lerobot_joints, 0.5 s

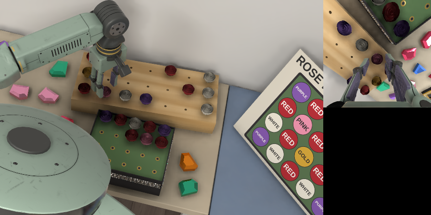R joints -80 105 78 104 72 98 82, 649 205 106, 0 0 -100, -95 32 0, 42. Torso joints 535. Base. Camera -137 -300 1261, 56 23 -79, 54 -83 13
{"j1.pos": -80.4, "j2.pos": 104.9, "j3.pos": 77.7, "j4.pos": 104.4, "j5.pos": 72.3, "j6.pos": 97.9, "j7.pos": 81.7, "grip.pos": 35, "t1.pos": 534.8, "forward.pos": 0.0, "left.pos": 0.0, "turn_left.pos": 0.0}

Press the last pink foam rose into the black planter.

{"j1.pos": -80.7, "j2.pos": 103.0, "j3.pos": 79.9, "j4.pos": 106.1, "j5.pos": 74.6, "j6.pos": 95.9, "j7.pos": 80.9, "grip.pos": 19, "t1.pos": 534.8, "forward.pos": -0.1, "left.pos": 0.1, "turn_left.pos": 0.0}
